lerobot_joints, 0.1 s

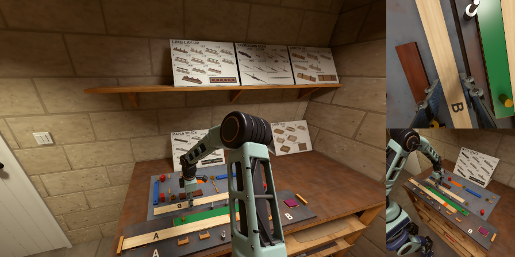R joints 22 38 31 108 -28 42 -66, 502 17 37, -1 0 -100, -100 -1 1, 37. Torso joints 418. Base. Camera 10 114 691, 90 -21 -39, -23 -97 0
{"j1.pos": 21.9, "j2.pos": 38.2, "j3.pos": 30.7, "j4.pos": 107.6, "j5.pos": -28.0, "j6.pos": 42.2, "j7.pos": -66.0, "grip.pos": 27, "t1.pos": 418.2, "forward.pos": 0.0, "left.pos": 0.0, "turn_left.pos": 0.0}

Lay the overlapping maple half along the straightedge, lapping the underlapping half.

{"j1.pos": 22.6, "j2.pos": 36.8, "j3.pos": 31.5, "j4.pos": 107.6, "j5.pos": -27.0, "j6.pos": 43.6, "j7.pos": -66.7, "grip.pos": 19, "t1.pos": 418.3, "forward.pos": -0.1, "left.pos": 0.0, "turn_left.pos": 0.0}
